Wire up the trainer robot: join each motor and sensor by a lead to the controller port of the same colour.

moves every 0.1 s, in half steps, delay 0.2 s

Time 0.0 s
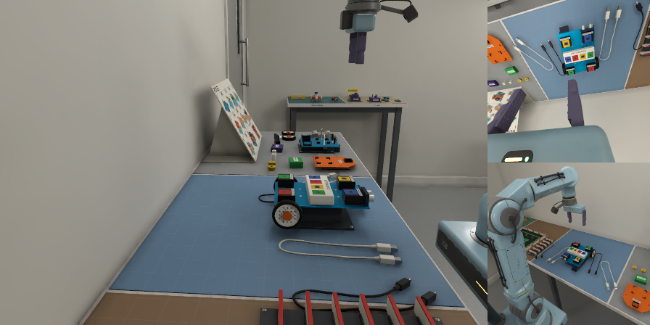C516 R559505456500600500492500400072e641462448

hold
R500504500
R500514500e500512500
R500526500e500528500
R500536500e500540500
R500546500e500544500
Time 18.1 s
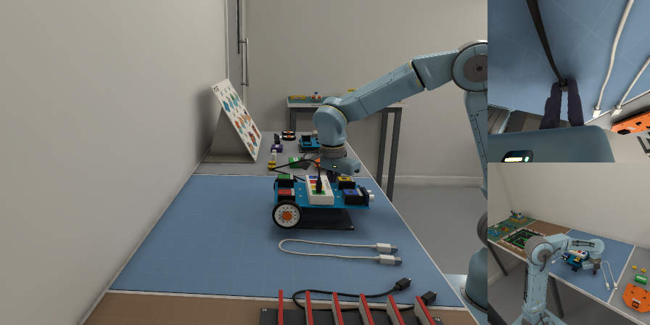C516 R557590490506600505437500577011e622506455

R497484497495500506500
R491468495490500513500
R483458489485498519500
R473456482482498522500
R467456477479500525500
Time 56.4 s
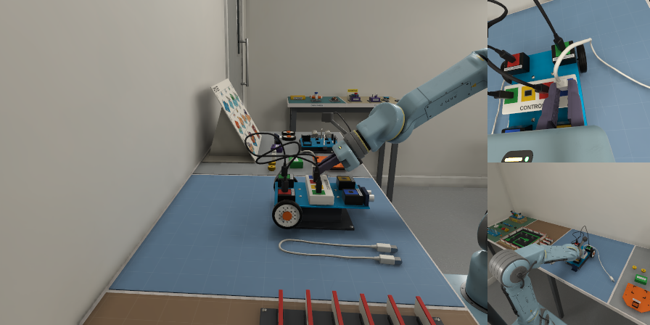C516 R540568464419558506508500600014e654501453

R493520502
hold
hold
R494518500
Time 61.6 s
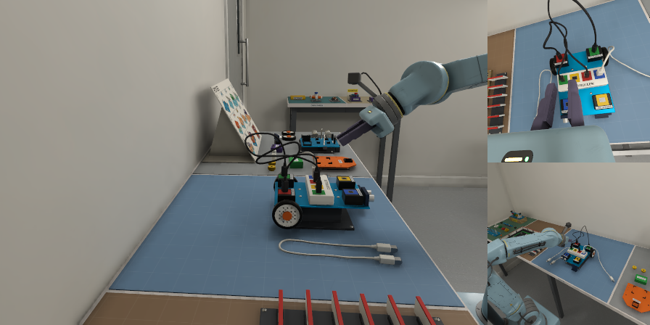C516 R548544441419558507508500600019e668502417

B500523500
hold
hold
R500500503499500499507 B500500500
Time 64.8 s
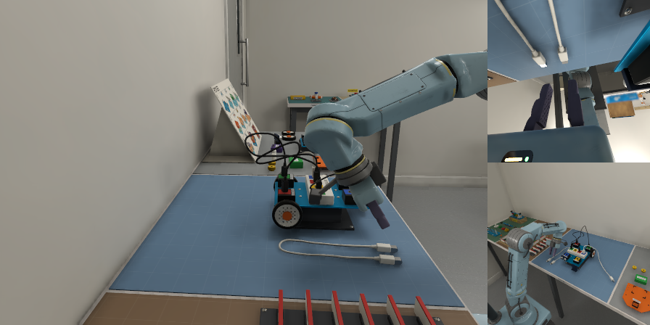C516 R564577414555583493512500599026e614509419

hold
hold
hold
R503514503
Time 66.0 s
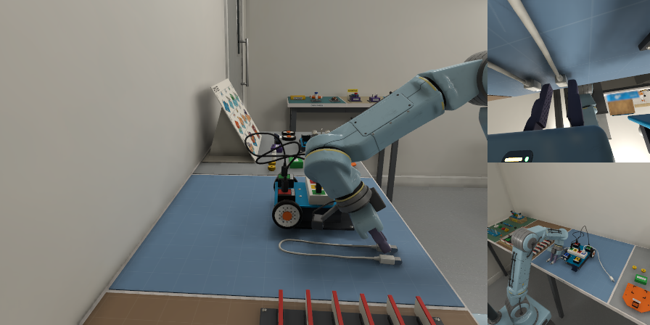C516 R567590415557582493512500599026e610510420

R500502500
hold
R500500500500500500474
hold
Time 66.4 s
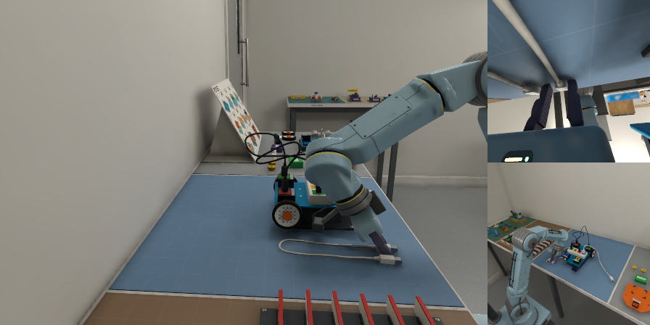C516 R567591415557582493512500599026e610510420

hold
hold
hold
hold
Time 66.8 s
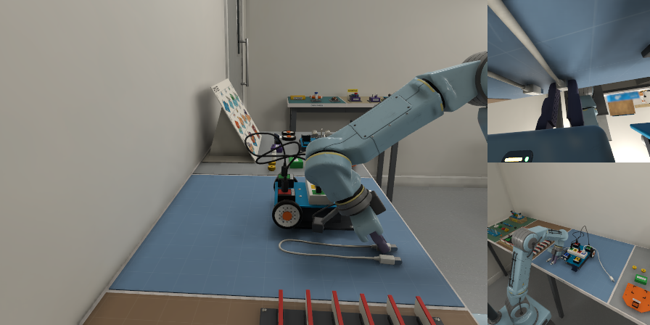C516 R567591415557582493512500599014e610510420

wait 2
R497486500502500507500
R494470503502500516500
R490460507501498523500
R486458512502498530500
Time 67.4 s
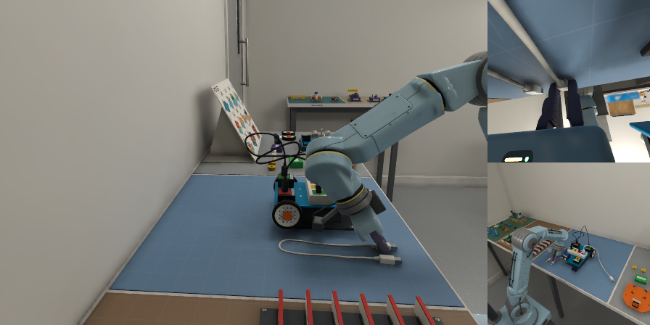C516 R566590415555583493512500599014e611510420

R483458515504500534500
R481460518504500534500
R479462522502498535500
R481464523504498537500
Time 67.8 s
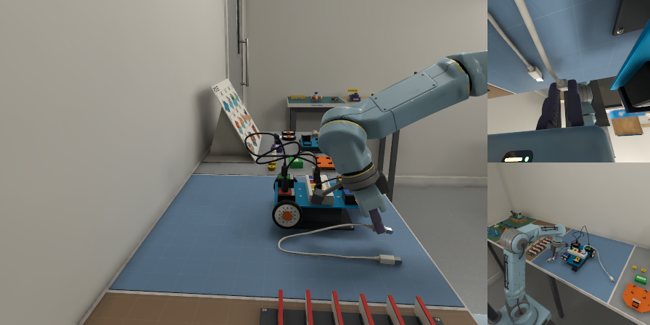C516 R564581417537593495512501599014e622506416

R481466523504498537500
R479466525502498535500
R478464526502500535500
R477464530504500534500
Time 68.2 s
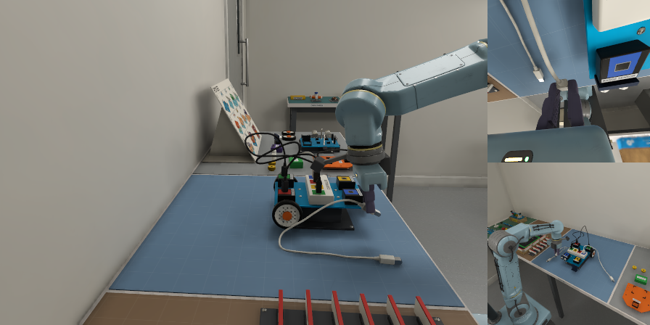C516 R559573422510599498510501599014e633503413

R477468533504500537500
R477470536504500537500
R478474537504500537500
R477478536502498535500
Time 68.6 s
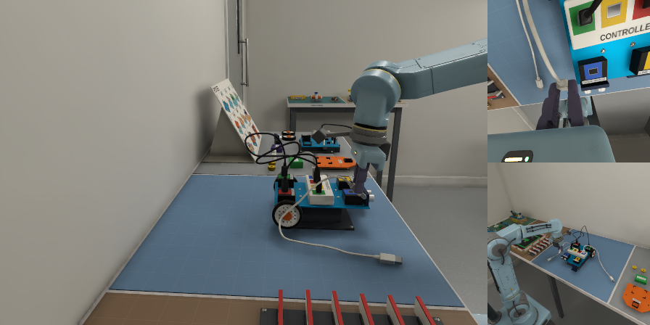C516 R554566429484599500510502600014e641501410

R477482536504498537500
R476486535504500537500
R475492532502500535500
R474496530504498537500
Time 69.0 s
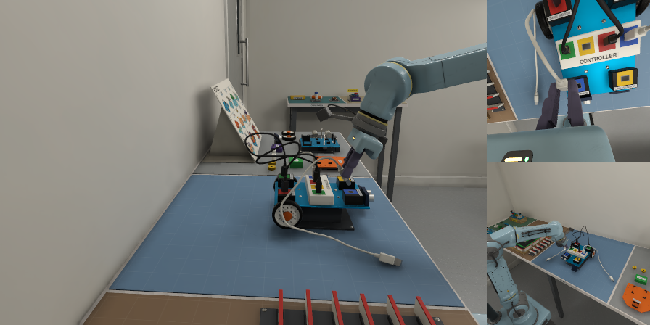C516 R549560437457590502509501600014e647501407

R474500528504498537500
R475504526502500535500
R478508520504500531500
R482510513504500525500
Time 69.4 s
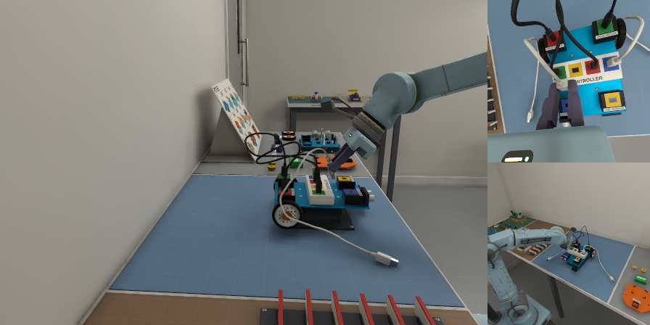C516 R543560444432573504508501600014e649501407

R486510509502500521500
R490510505499500516500
R494508503500500511500
R497504500
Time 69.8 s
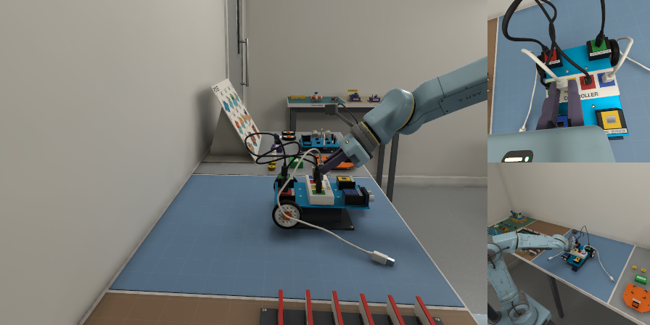C516 R539562447420560506508500600014e648501409

R497502500
hold
hold
hold
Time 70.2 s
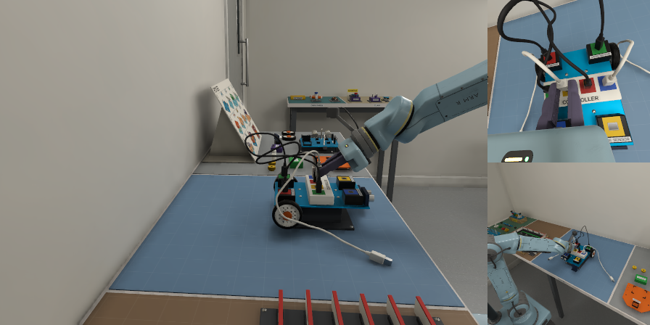C516 R538563447418557506508500600014e647501409

R499506501
R497510503499500499500
R497510503
R500506500
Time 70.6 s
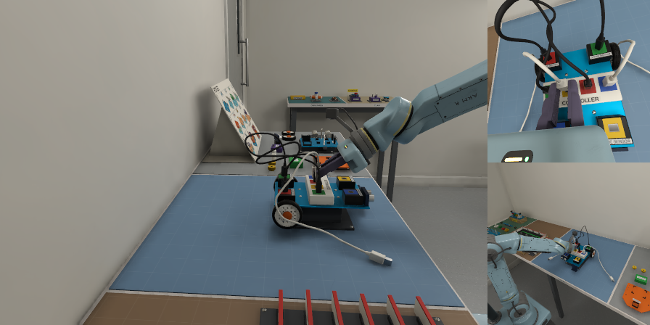C516 R538564448419558506508501600014e646501410

R500508500
R500510500
R500516500
R499518499
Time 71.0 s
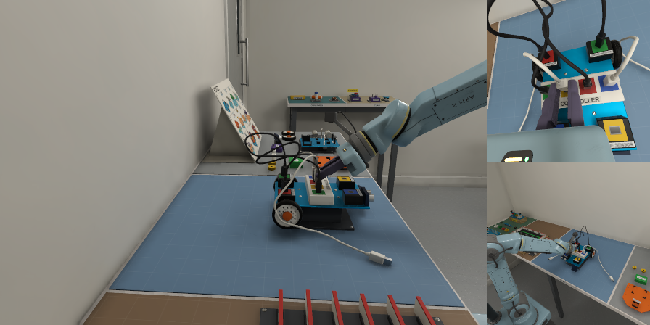C516 R538566448419558506508501600014e646501410

R497522500
R494520500
R494524500
R492524500
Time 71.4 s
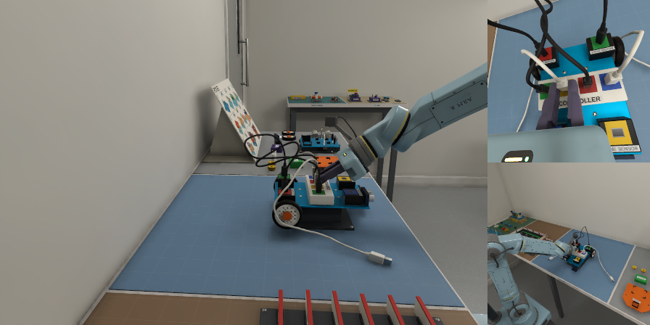C516 R538568448418557506508501600014e644501411

R492518500
R492518500
hold
hold
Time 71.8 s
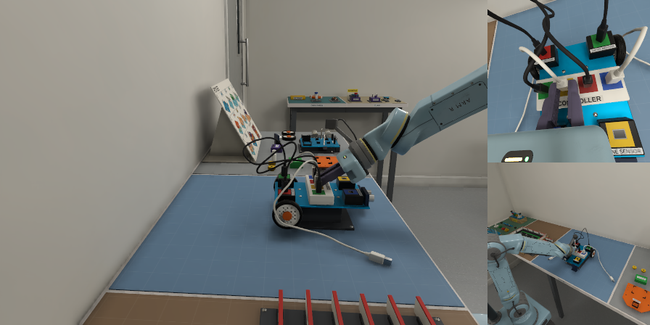C516 R538569448418557506508501600014e644501411

R494508500
R497500500501500496500
R500498500
hold
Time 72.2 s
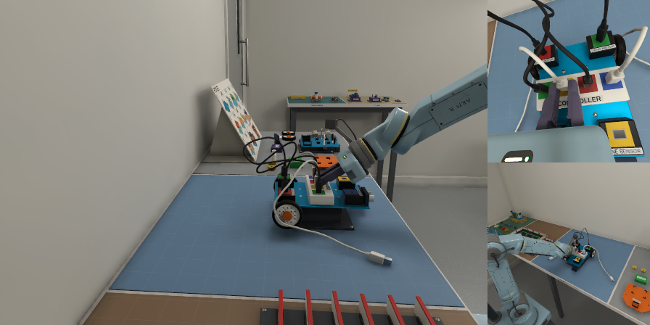C516 R538569448418557506508501600014e644501411

hold
R499500501500500500510
R499502504500500500505
hold
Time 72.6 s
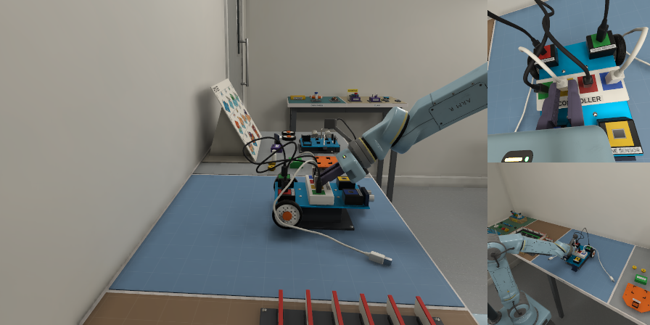C516 R538569448419558506508501600014e644501411

hold
hold
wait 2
R511484500500496500500
R524468501503490500500
